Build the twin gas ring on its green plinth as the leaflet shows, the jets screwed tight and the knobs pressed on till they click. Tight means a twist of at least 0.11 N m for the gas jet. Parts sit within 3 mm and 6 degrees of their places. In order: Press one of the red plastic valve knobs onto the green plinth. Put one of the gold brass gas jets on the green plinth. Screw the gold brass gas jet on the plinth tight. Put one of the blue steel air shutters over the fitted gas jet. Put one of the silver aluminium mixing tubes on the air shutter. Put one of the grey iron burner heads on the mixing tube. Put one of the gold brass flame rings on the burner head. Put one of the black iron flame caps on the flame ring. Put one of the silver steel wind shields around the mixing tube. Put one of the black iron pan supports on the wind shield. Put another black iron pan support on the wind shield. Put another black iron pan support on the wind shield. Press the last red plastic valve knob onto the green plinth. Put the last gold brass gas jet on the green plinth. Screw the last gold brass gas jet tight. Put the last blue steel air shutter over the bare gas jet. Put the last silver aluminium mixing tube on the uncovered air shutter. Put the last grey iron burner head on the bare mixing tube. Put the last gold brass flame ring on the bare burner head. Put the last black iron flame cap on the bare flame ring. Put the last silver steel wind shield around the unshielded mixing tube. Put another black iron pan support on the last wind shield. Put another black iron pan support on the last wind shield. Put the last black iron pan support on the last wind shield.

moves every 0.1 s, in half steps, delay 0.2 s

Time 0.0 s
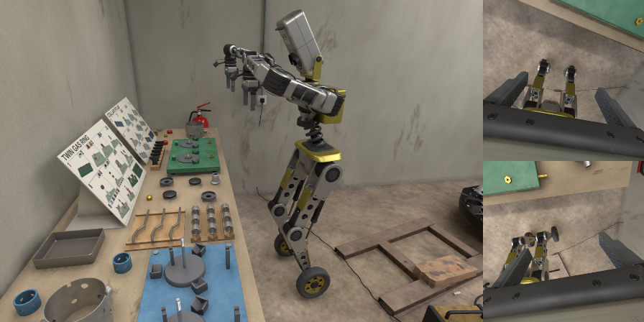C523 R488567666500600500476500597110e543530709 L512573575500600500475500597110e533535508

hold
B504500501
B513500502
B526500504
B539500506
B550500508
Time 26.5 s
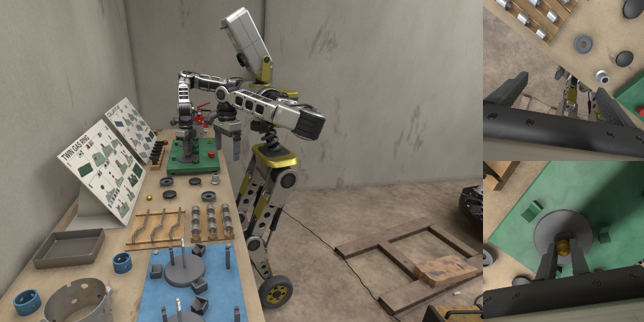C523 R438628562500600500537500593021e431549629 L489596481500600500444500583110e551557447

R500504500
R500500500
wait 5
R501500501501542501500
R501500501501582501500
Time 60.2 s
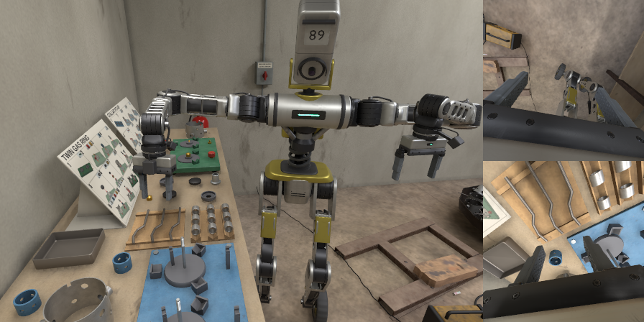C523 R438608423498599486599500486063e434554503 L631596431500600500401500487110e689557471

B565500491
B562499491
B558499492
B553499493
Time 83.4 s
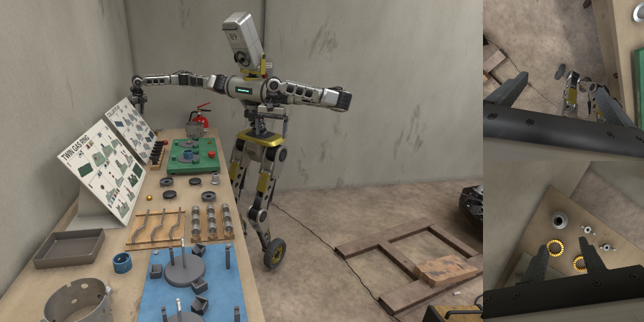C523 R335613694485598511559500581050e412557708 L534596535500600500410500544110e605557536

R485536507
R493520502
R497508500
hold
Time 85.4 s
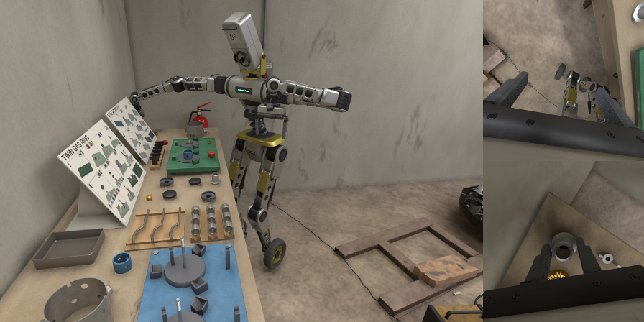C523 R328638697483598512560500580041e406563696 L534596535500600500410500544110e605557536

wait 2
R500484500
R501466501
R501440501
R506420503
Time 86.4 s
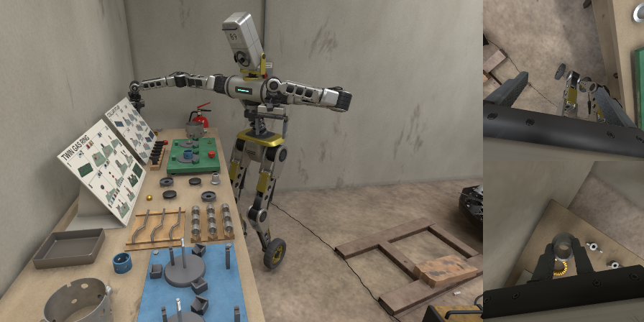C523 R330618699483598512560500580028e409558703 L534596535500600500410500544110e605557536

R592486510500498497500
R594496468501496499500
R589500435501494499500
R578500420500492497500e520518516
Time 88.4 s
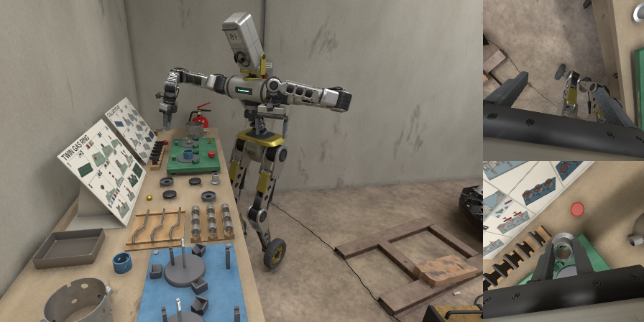C523 R399610626480598507533500594028e406550694 L534596535500600500410500544110e605557536

R558498404500488500500
R558498404500488500500
R557498402499490499500
R558500404497490500500e520488395
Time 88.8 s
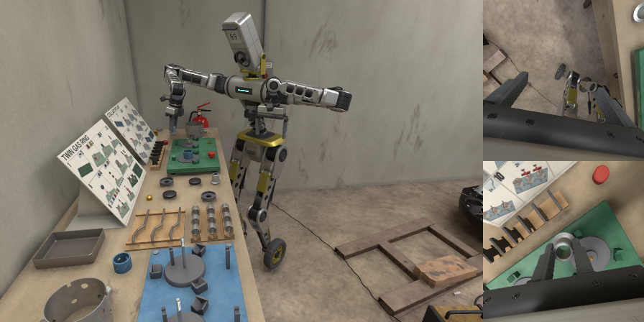C523 R413610603479598506525499597028e403544670 L534596535500600500410500544110e605557536

R558502404497490500500e528488397
R557502405500490500500
R556504409500490500500
R553510415499492499500
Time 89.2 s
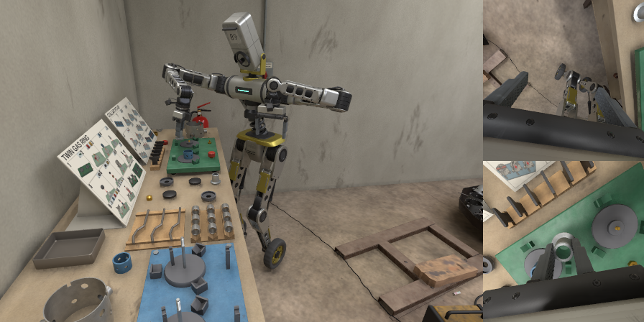C523 R424610584479598504518500598028e407541647 L534596535500600500410500544110e605557536

R543516428497494500500
R532520445
R517520467
R508520486
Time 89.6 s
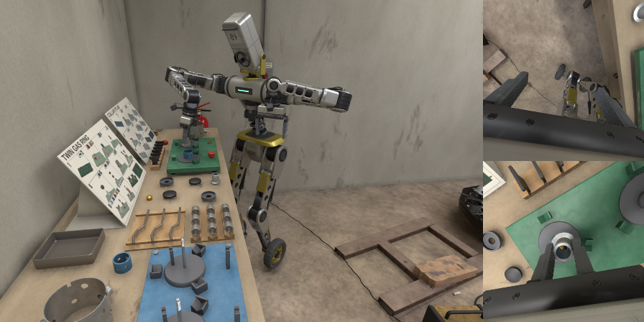C523 R436613565479598503512500599028e415543628 L534596535500600500410500544110e605557536

hold
R500504500
hold
hold
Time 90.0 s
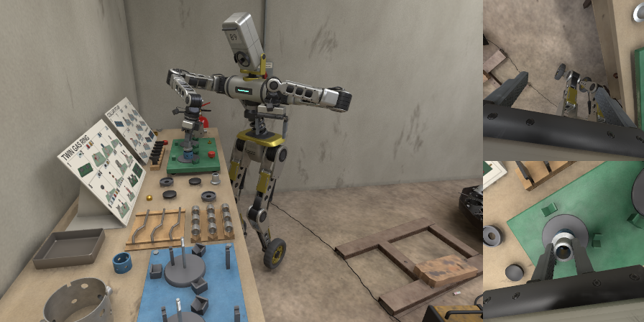C523 R438616562479598502512500599028e418546623 L534596535500600500410500544110e605557536

R499500501
R497502500
R497504500
R499508501
R500510500
R500512500
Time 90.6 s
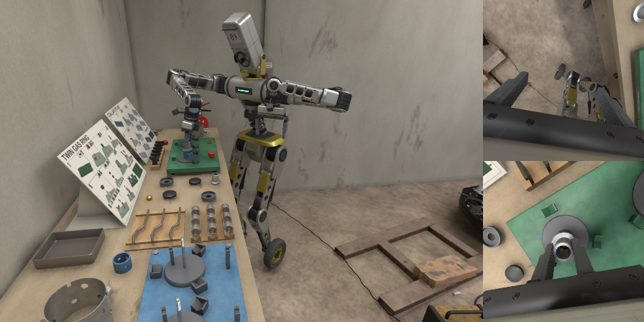C523 R438617562479598502512501599028e418546623 L534596535500600500410500544110e605557536

R500512500
R500510500
hold
hold
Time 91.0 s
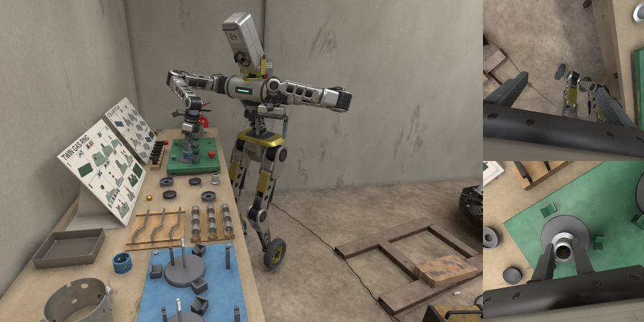C523 R438619562479598502512501599028e417548623 L534596535500600500410500544110e605557536

R500500500
hold
hold
hold
R500500500500500500521
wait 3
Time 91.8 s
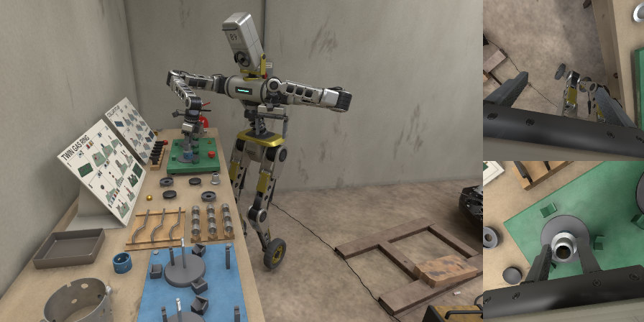C523 R438619562479598502512501599040e418548623 L534596535500600500410500544110e605557536

L500500500500500500466
R500492500 L493502493
R500480500 L481508485
R497462509 L467514471499502501500
R495444520 L452520460496504502500
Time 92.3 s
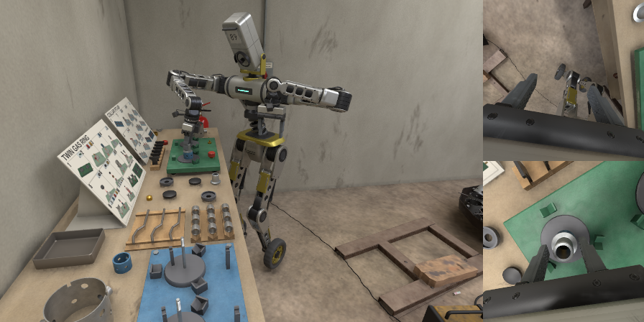C523 R438619562479598502512500599049e418547623 L534596534500600500410500544076e604557536

R488442544500496497500 L439524448494504503500
R481452573501494493500 L428526440494506503500
R476462593500494492500 L423528436493506504500
R474470600500492492500 L422530434492508503500
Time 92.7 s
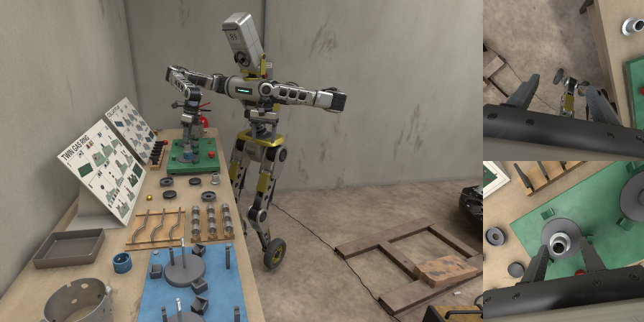C523 R437610565479598502512501599049e415542629 L526599528499600498411500546076e596557530

R476474601501492490500 L423530433490508505500e436500475
R476476601501492490500 L420530433492508506500e430498478
R475478603501492490500 L420528433492506506500
R475478603503492491500 L422530434492506506500
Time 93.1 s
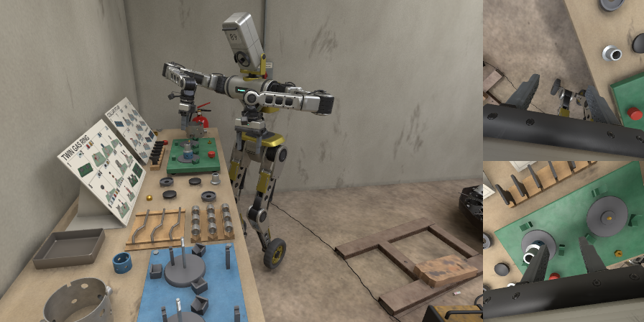C523 R431601587486599500506501600049e406540651 L508606512496600493414500551076e581558524

R475478603503492491500e499514620 L423532433492508506500
R476480604503492491500e509520621 L425534434493508504500
R476484601501492490500e517532618 L426536438493506504500
R476486598501492490500e526538610 L429538441492506506500
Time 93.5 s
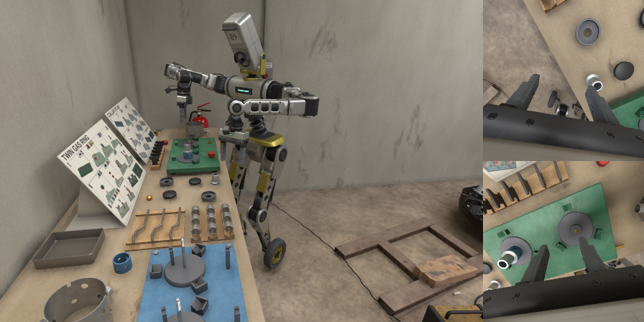C523 R426596609492600500500500600049e403542676 L491613498492599489417500555076e566559520

R477492588501494493500 L439540448493506504500
R481498576501496496500 L454540459496504504500
R486506556503498497500 L470536474496502504500
R492514534 L484530485
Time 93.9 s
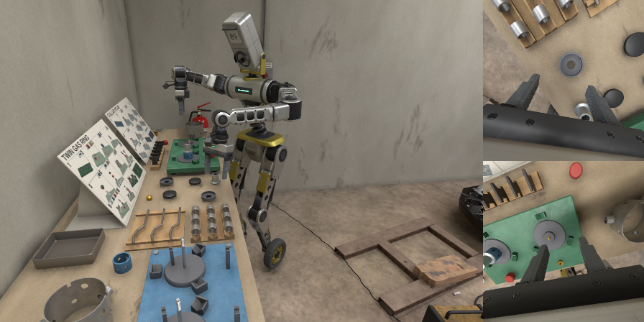C523 R421593630498600499494501600049e409550700 L476621486489598485419500559076e549563520

R496514518 L493520493
hold
hold
hold
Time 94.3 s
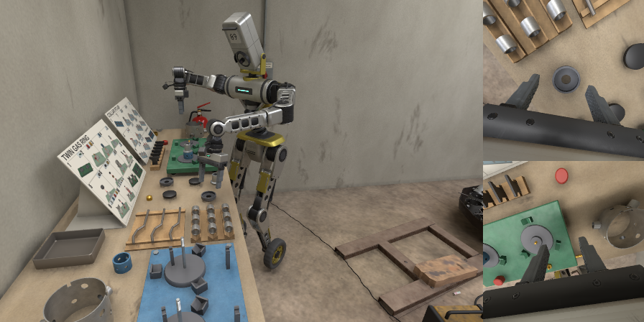C523 R419595638500600500493500600049e413555709 L472628482487598483420500560076e544566521

L499502499
L494510503
L490522507500502500500
L490538507
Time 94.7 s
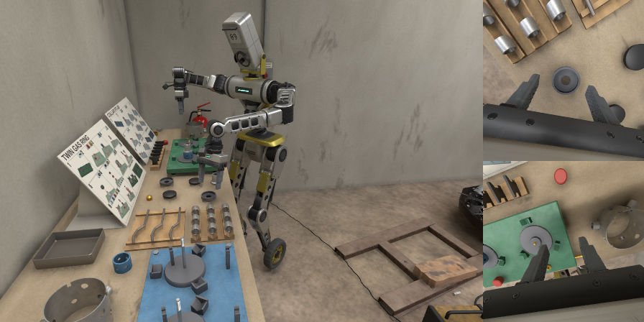C523 R419596638500600500493500600049e413555709 L471628482487598483420500560076e544567521

L496548504
L499546501
L500536500
L500528500
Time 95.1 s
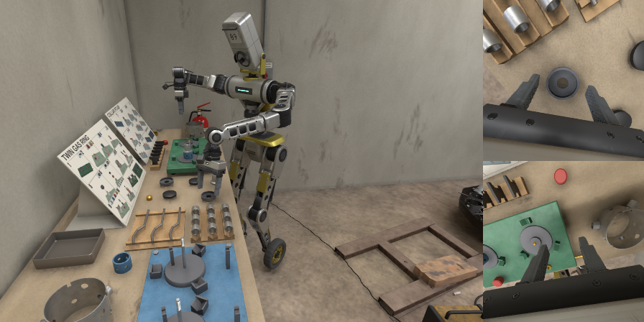C523 R419596638500600500493500600049e413555709 L470636483487598483420500560076e542570522

L500518500
L500510500
hold
hold
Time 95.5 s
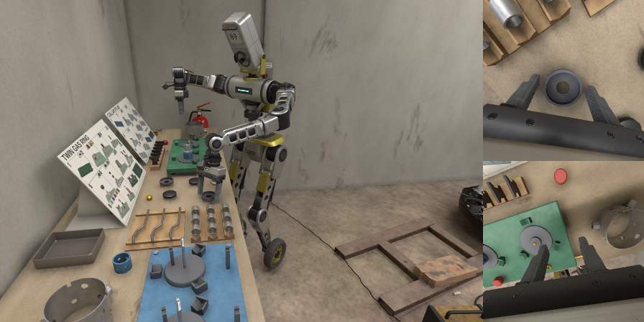C523 R419596638500600500493500600049e413555709 L470642483487598483420500560076e541573523

L500500500500500500460
L500500500500500500460
L500500500500500500460
L500500500500500500490
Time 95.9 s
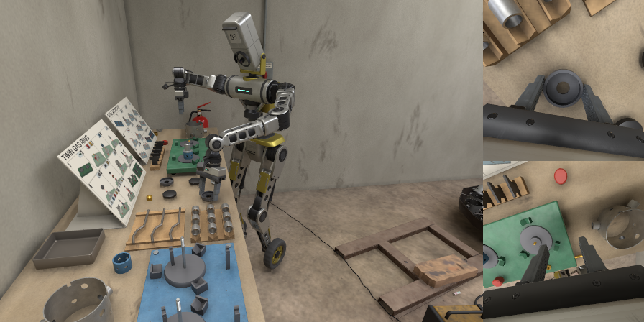C523 R419596638500600500493500600049e413555709 L470642483487598483420500560058e541573523

L500500500500500500490
L500500500500500500490
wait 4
L500484500
L500466500
L499442504
L495426514500504500500
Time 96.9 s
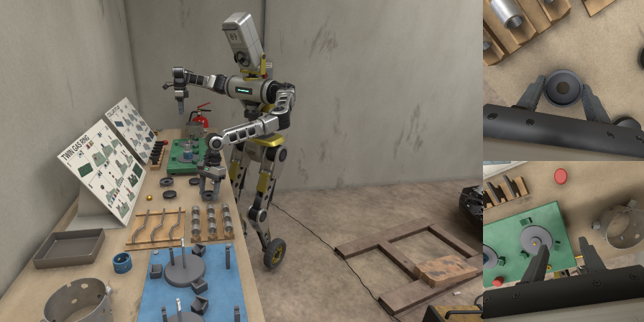C523 R419596638500600500493500600049e413555709 L470640483487598483420500560059e541573523

L485418536500510500500
L475422559500514500500
L465434577501518499500
L461448587501520499500
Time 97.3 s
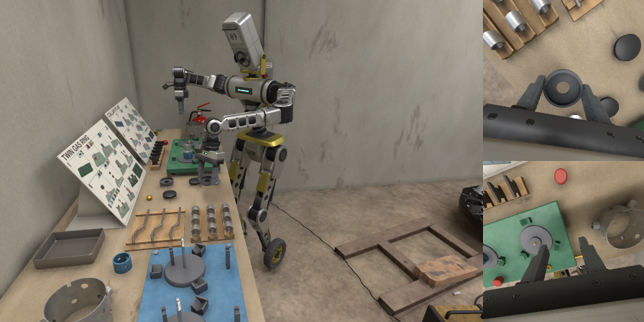C523 R419596638500600500493500600049e413555709 L468625489486598484423500564059e543566522

L460462594500520500500
L460472597500518500500
L457476600500518500500
L457480600500520500500
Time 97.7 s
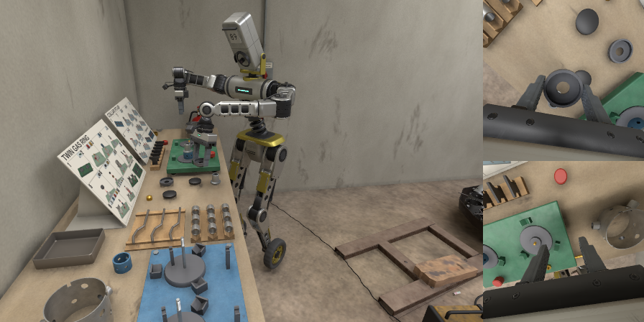C523 R419596638500600500493500600049e413555709 L460614508484598486433500574059e541561522

L459482602501520501500
L459482602501520501500
L457484600500518500500
L457486600500518500500
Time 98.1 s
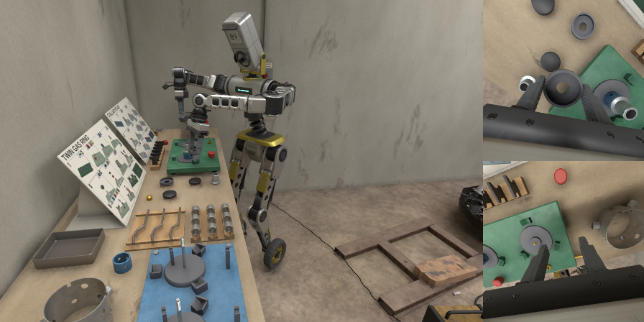C523 R419596638500600500493500600049e413555709 L451610529482598488444500583059e533559524

L460490597500518500500
L464494590500516500500
L469502573503512500500
L476510557503508500500
